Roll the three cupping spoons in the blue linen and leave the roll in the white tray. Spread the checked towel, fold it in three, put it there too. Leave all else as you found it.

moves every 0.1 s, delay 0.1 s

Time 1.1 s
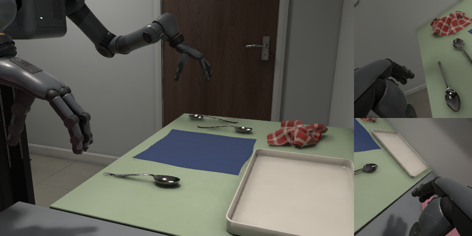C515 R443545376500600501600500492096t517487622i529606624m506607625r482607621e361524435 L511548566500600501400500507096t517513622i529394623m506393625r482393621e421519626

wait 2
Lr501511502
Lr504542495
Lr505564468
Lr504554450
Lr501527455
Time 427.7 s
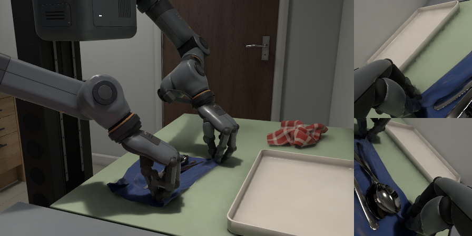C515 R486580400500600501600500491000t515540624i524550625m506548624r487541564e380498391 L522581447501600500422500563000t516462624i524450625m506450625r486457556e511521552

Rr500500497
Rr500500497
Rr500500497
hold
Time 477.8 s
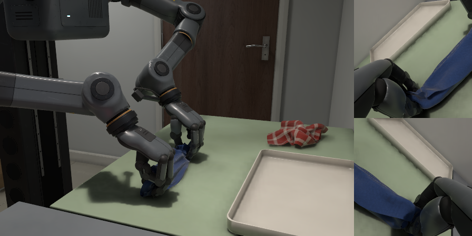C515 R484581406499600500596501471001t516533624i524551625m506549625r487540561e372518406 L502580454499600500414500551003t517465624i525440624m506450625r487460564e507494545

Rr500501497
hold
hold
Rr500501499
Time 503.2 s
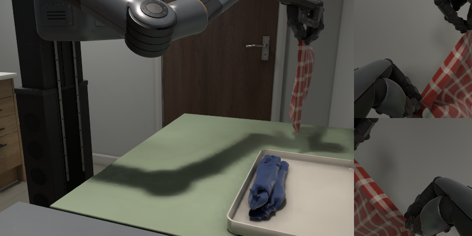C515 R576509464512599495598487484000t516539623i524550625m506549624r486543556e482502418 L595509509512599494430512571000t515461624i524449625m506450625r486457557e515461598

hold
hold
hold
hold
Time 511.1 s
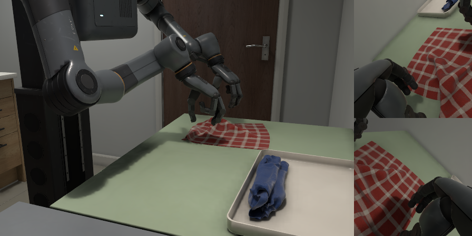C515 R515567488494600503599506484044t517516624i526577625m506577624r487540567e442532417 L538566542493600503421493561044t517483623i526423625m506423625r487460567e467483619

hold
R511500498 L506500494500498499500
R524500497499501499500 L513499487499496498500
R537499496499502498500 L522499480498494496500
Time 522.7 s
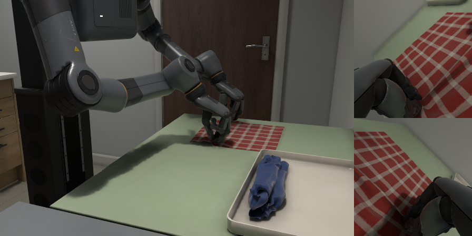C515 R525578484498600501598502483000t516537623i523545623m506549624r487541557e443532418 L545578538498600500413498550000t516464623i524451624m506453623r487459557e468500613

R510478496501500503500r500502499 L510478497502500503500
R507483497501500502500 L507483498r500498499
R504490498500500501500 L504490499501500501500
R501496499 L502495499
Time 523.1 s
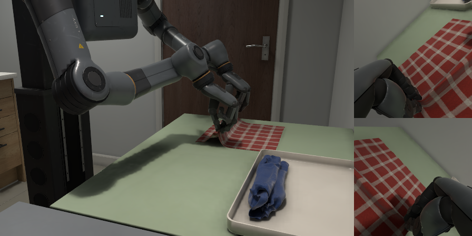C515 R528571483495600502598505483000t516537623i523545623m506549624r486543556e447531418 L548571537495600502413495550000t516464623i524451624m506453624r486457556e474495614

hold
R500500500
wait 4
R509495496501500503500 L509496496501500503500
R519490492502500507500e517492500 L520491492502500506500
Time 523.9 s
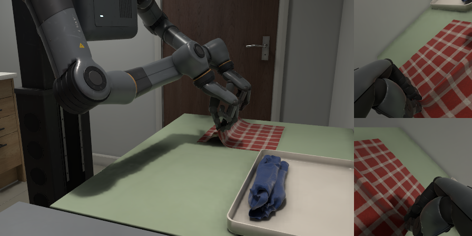C515 R528571483495600502598505483000t516537623i523545623m506549624r486543556e447531418 L548571536495600502413494550000t516464623i524451624m506453624r486457556e474495614

R531487487503500511500e527487502 L534486487503500510500
R540486484504500514500 L543487484505500514500
R543495484506500515500 L547494483506500516500
R540507485506500516500e538477508 L545505483505500516500
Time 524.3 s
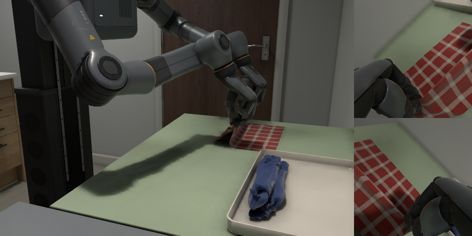C515 R540566478480598506596521483000t516537623i523545623m506549624r486543556e458526420 L561566532481598507415479549000t516464623i524451624m506453624r486457556e492495607

R535521487505500515500e537474508 L540519484505501515500
R531530489505500513500e531477517 L534529487505501514500
R522529491504500510500e522485520 L524528491504500510500t506463481
R513522495502500506500 L515521495503500505500m500517489
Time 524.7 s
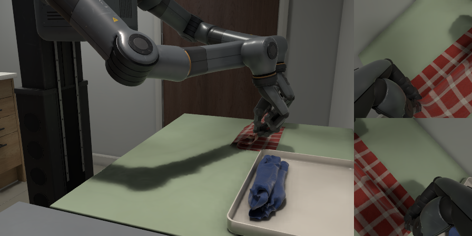C515 R556575472456588516588546487000t516537623i523545623m506549624r486543556e476514427 L579575524456588516424453546000t516463623i524451624m506453624r486457556e515504583

R505512498501500502500 L506511498501500502500
L501502500
hold
hold
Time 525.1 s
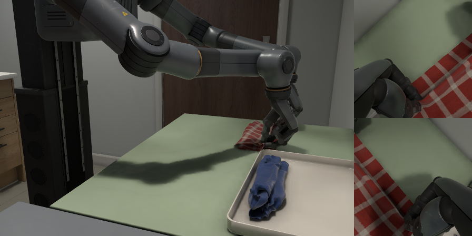C515 R559579471453586517586550488000t516537623i523545623m506549624r486543556e477513430 L581579523452586517426450546000t516463623i524451624m506453624r486457556e516505579

hold
Rt505535483i499484492 Lt506464482i498521490m500516489
Rt504526489i499493496m500491494r500499502 Lt504474488i499512494m500508493r500501502
Rt501505498i501512502m500507499r500497506 Lt502495498i501493501m500491499r500503506
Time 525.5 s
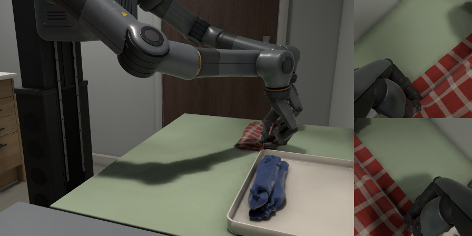C515 R559579471453587517586549487000t516537623i523545623m506550624r486543556e477513430 L581579523453586517426450545000t516463623i524451624m506453624r486457556e516505579

Rt500489501i502521502m500518500r500499506 Lt501511500i502482500m500479501r500501506
Rt500485501i502520501m500519500r500498507 Lt500514501i502481500m500480501r500502507
Ri502517500m500515501r500500506 Lt500516502i502483499m500484501r500500506
Rt500493500i501508500m500506501r500499504 Lt500507501i501493500m500493500r500501504
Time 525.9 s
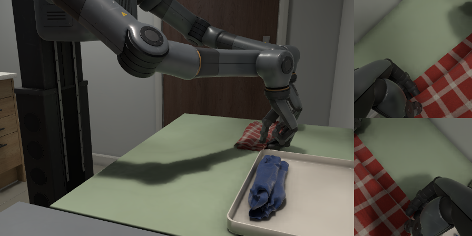C515 R559579471453587517586549487021t517528624i525564625m506567624r487540564e477513430 L581579524453586517426450545020t517472623i525434625m506435624r487459564e516505579

Ri500503500 Lm500495501
R501499499 L501500500m500496501
R505494498499500497500 L504495499499500497500
R507487498497500493500 L507488498498500493500
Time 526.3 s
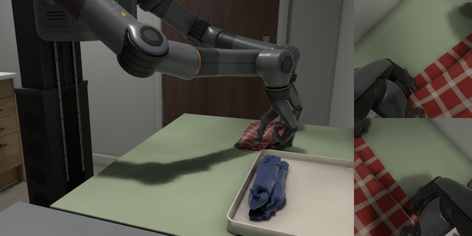C515 R559578470453587517586549487029t517524623i526569625m506569624r487540567e477513429 L582578524454587517426451545029t517476624i526430625m506431624r487460567e516505580

R503481499496500489500 L503481499496499489500i500501500m500500501
R496478501495500485500m500499500 L496477501495499485500m500502500
R489480505494500483500 L487480503494500483500
R484486508494500483500 L480485504494500483500
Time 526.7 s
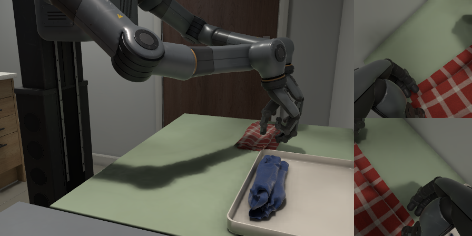C515 R560570470471595510594531485029t517524623i526569625m506569625r487540567e471517422 L583570523471595511418469547029t517476624i526431625m506430625r487460567e509502591

R484493511494501484500 L476493504494500484500
R486498513495500485500 L474498502494500485500
R489501512496500488500 L478501500495500488500
R492501509497500492500e493504498 L485502500497500492500
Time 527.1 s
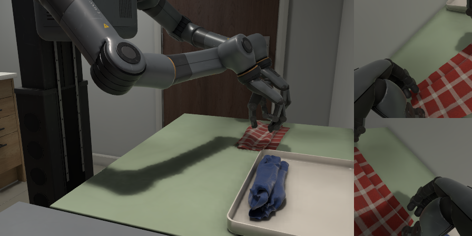C515 R554568475494600502598506483029t517524623i526569625m506569625r487540567e463522419 L573567524494600503413494549028t517476624i526431625m506431625r487460567e494502602

R497501504499500496500 L492502500498500496500
hold
R500501499500500500500
L501500500
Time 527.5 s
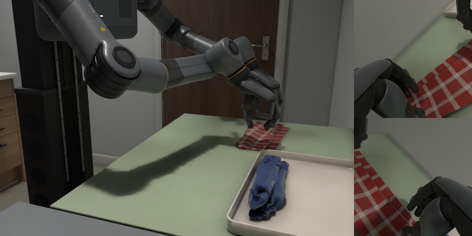C515 R553568477500600500598500482029t517524623i526569625m506569625r487540567e462522419 L570568524500600500413500550028t517476624i526431625m506431625r487460567e491503604

R498501501t500497500i500503500m500504500 L500501501t500502500i500497500m500498500
R492507504500503499500t500494500i501506500m500506500 L498507503500503499500t500506500i501494500m500494500
R485514507500506499500m500506500 L496515506499507498500
R479521511500508498500 L495521509498509497500
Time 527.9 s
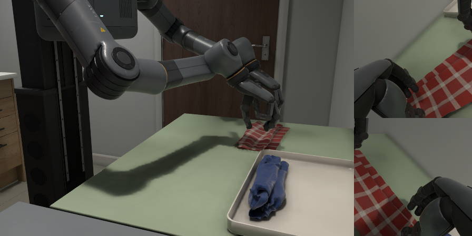C515 R551570477501600500598499479036t516521623i526573625m506573625r487540567e460525420 L570570525501600500415501552035t517479624i526427625m506427625r487460567e490503604

R476524512499509498500 L495523510498509497500m500499500
R482519509499506499500 L496518507499507498500
R492513504500503499500 L498512503
R498510501 L500509500
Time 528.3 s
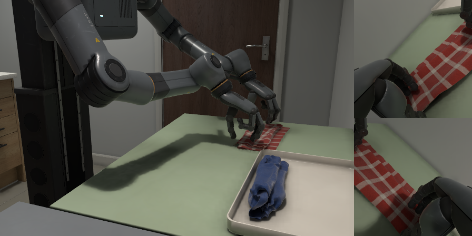C515 R543578482503600499595497469040t516519623i526575625m506575625r487540567e455529424 L568578528504600497422505562040t517482624i526425625m506425625r487460567e488503605

R500508500 L500508499
R500504500
Lt500499500
hold
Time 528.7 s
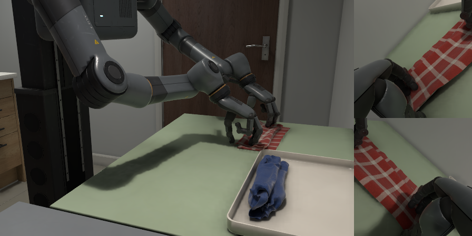C515 R543581482503600499595496469040t516519623i526575625m506575624r487540567e455529424 L568580528504600498422504562040t516482624i526425625m506425625r487460567e488504605

hold
Rt501500501 L500503500t501499500
R500503500
R500504500 L500504500
Rt501499500
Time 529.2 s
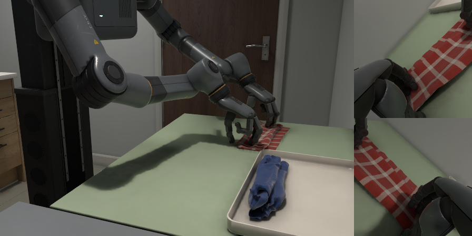C515 R543581482503600499595497469040t516519624i526575625m506575625r487540567e455529424 L568580528504600498422504562040t516482624i526425625m506425625r487460567e488504604

hold
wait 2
Rt501504500i500495500m500495500 L501504500t501494500i500505500m500505500
R502504499
Rm500495500 L502504499i500505500m500505500
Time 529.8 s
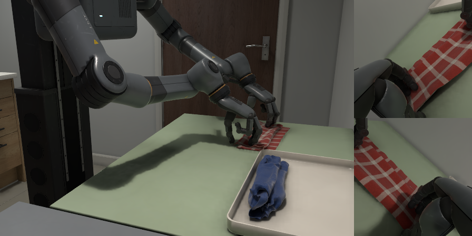C515 R543581482503600499595497469036t516520624i526572625m506572624r487540567e455529425 L568580528504600498422504562036t516481624i526428625m506428625r487460567e489504604

R503504498t501505500i500495500m500495500 Lt500494500i499505500m500505500
R504504498i500495500m500495500 L503505499i500505500m500505500
Rt500505500m500495500 L503505499t500494500i499505500m500505500
R503505498t500505500i500495500m500495500 L503505499t500493500i499506500m500505500
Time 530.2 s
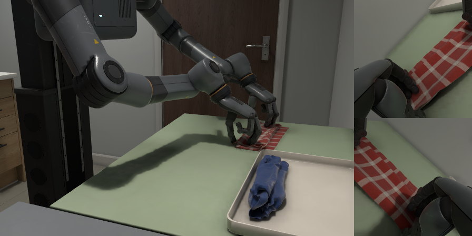C515 R543581482503600499595497469029t517522624i525567625m506566624r487540567e455529425 L569580528504600498422504562029t516479624i525434625m506434625r487460567e489504604

R504505498t500506500i500495500m500495500 L503505499i499506500m500505500
R504505497i500495500m500495500 L503505499t501492499i499506500m500505500
R504505497t501507500i500495500m500495500 L503505498t501492499i499506500m500505500
R504505497t501507499i500495500m500495500 Lt501492500i499506500m500505500
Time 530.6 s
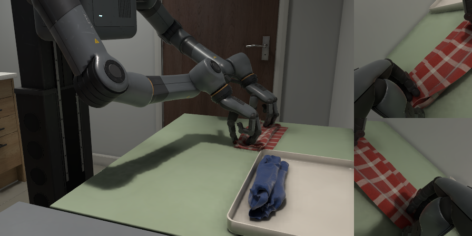C515 R544581482503600499595497469021t516524624i525562625m506561624r487540567e456529425 L570580527504600498422504562017t516474624i525441625m506439625r487460567e490505603

Rt501508499i500495500m500495500 L502505499t500493500i499506500m500505500
R503505498t500508499i499495500m500495500 L502506499t500493500i499507500m500506500
R503505498i499494500m500496500 L502506499t500490499i499507499m500506500
Rt500505500i499494500m500495500 Lt500489498i499507498m500506499
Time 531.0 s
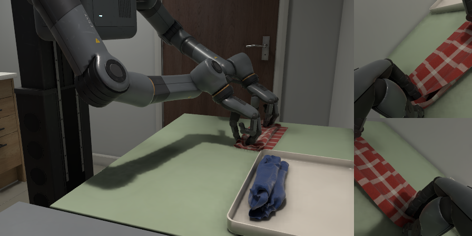C515 R545581481504600499595496469009t517530624i524556625m506555624r487540567e456529425 L571580526504600497422505562009t517471625i524447626m506444625r487460567e490505603

Rt500506500i499494500m500495500 L501506500t500494499i500504499m500502499
R501506498t500506500i499493499m500495500 L501505501500500501500t501482494i499508497m500507496r500500499
Rt500507499m500495500 Lt503469487i499515494m500513493r500500497
Rt500504499i500497499m500499500 Lt505459479i498520490m500518489
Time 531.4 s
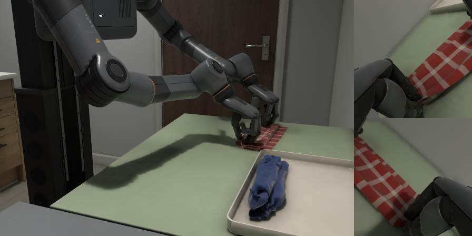C515 R546581481504600499595496469001t517533624i524550625m506551625r487540567e457529425 L571581526504600497422505562000t516466624i524450625m506448624r487460566e491505602

Rt501518494i499492497m500493496r500500499 Lt506461480r500500497
Rt504532487i499485493m500487492r500500497 Lr500500497
Rt506541479i498479490m500482489 Li498521490r500500497
Rt506540480r500500497 Lr500500497
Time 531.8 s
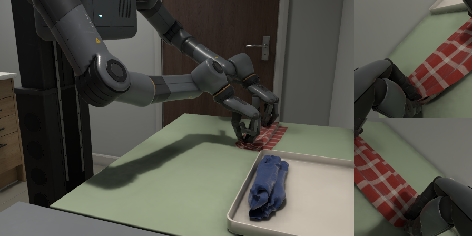C515 R546581482504600499595496469000t516536624i524549625m506548623r487540564e457529425 L571581526504600497422505562000t516464623i524450625m506449623r487460562e491505602

Rr500500497 Li498522489m500516490r500500497
Rr500500497 Lt506461480m500517490
R501504497t506539480m500484490r500500497 L501503501r500499498
R502496495499501499500r500500497 L503496501500500499500r500499498
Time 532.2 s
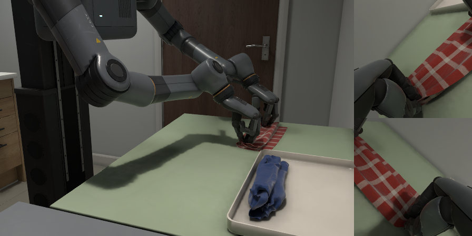C515 R546581482504600499595496469000t516536624i524549624m506548623r487540561e457529425 L571580526504600497422505562000t516465623i524450625m506449624r487460559e491505603

R505486493498501498500 L506485500499500498500
R508472493497500496500r500501498 L509472498498499496500r500499499
R508464493496500495500r500501498 L509465498498499495500
R506469493496500496500 L507470499499500496500r500499499
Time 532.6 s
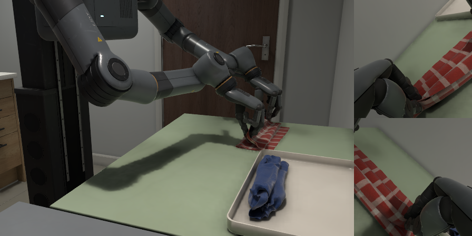C515 R549570479509600495594490468000t516537624i524549624m506548624r487541558e458527423 L574570525509599495422510562000t516464623i524450625m506450623r487458557e491502605

R504480495497500497500r500501499e506494495 L506480499499500497500r500499499
R503491497 L504490500m500515491
Rr500502499
R500500500 L500500500
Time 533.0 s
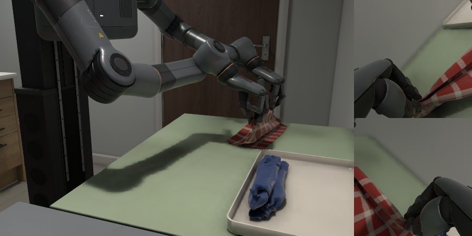C515 R550565477511599493594487469000t516537624i524548624m506548624r487542557e459526422 L576565525512599494422513561000t515464623i524450625m506451623r486457556e491500606

hold
hold
hold
hold
R496505502499500497500 L496505502499500497500
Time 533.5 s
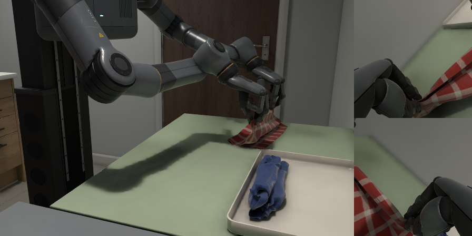C515 R550565477511599493594487469000t516537624i524548624m506548624r486543556e460526422 L576565525512599494422513561000t515464623i524450625m506451623r486457556e491500606

R491511504497500494500 L492510504497500494500
R488516506496500493500 L489515506496500493500
R487517507497500493500 L488518506496500493500
R487519506 L488519506
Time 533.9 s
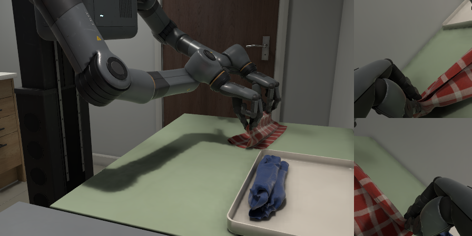C515 R546571479521597488592477470000t516537624i524548624m506548624r486543556e456528423 L572570527521597488424524561000t515464623i524450625m506451623r486457556e481507606

R489519505500500500500 L488518506500500500500
R491517505502500504500 L491516505502500503500
R493515504503500506500 L492515505503500506500
R494512503503500506500 L494512503504500507500
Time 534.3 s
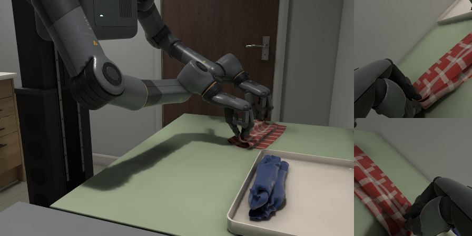C515 R542577481518598490593480469000t516537624i524548624m506548624r486543556e453530424 L568577529519598490424521561000t515464623i524450625m506451623r486457556e477509605

R496509502503500506500e501500500 L496508502503500506500
R498506500 L498504501502500503500
L500502501
R499502499
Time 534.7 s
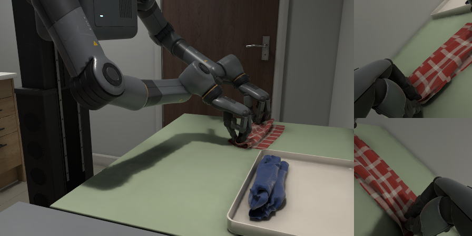C515 R541580483512599493594486469000t516537624i524548624m506548624r486543556e453530424 L566580530512599493422514562000t515464623i524450625m506451623r486457556e481506606

hold
hold
hold
R502498498
R504495497
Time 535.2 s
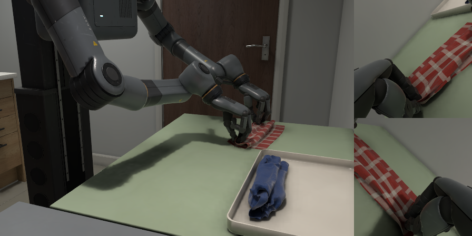C515 R541580482512599493594487469000t516537624i524548624m506548624r486543556e453530424 L566580530512599493422514562000t515464623i524450625m506451623r486457556e481506606

R506495495
R507497495
R505499497
hold
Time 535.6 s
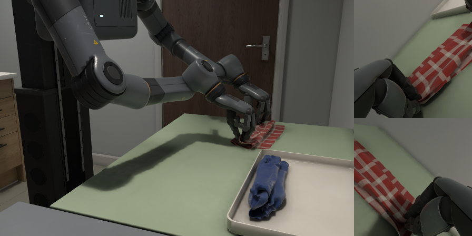C515 R543578481512599493594487469000t516537624i524548624m506548624r486543556e454529424 L566580530512599494422514562000t515464623i524450625m506451623r486457556e481506606

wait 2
Rt505534483i499484492m500487492r500499501
Rt502514494i500502500m500502498r500498504
Rt501490500i502520501m500520501r500498507
Rt500481500i502524501m500526501r500500507
